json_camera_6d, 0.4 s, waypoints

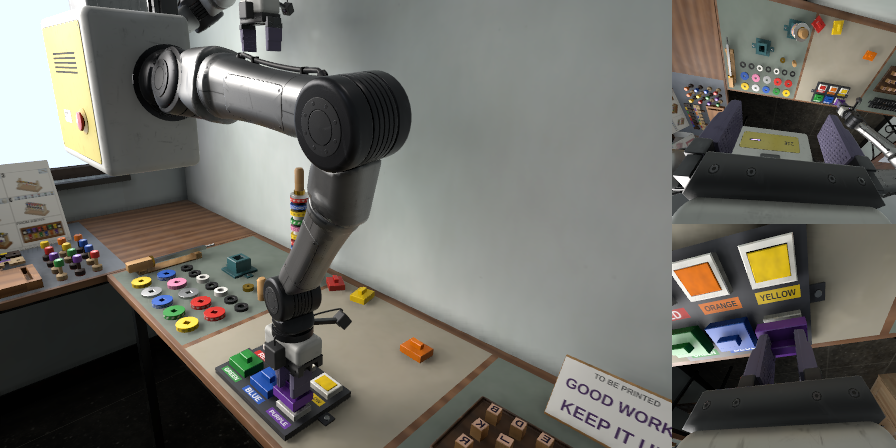R -74 277 749, -2 94 33, 69 26 -68, 27. L -183 -435 1047, -2 94 33, 69 26 -68, 94. Base. Camera 583, 2 -94 -34
{"right": {"position": [-0.074, 0.277, 0.749], "rotation": [0.727, -0.214, 0.652, 0.686, 0.257, -0.680], "gripper": 0.027}, "left": {"position": [-0.183, -0.435, 1.047], "rotation": [0.727, -0.217, 0.652, 0.687, 0.256, -0.680], "gripper": 0.094}, "base": [0.000, 0.000, 0.000]}

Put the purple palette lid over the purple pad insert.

{"right": {"position": [-0.074, 0.294, 0.755], "rotation": [0.721, -0.224, 0.656, 0.693, 0.252, -0.676], "gripper": 0.022}, "left": {"position": [-0.183, -0.435, 1.047], "rotation": [0.727, -0.217, 0.652, 0.687, 0.255, -0.681], "gripper": 0.094}, "base": [0.000, 0.000, 0.000]}
